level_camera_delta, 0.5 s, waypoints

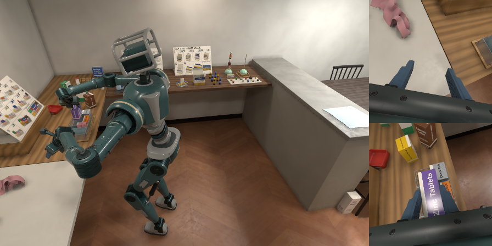R -751 786 1297, -12 77 63, 99 1 17, 37. L -669 783 836, -59 77 24, 38 0 93, 66. Base. Camera 1776, 0 58 81, 100 -1 0

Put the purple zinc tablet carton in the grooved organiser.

R502546500501500500463 B500500500
